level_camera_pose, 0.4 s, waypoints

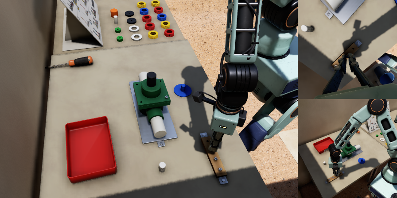R 205 665 421, 1 100 1, 32 -1 95, 10. Base. Camera 717, 0 74 67, 100 -1 0
R551666355501600501532499595010 B500500500

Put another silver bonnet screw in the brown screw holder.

R551667355501600501532499595000
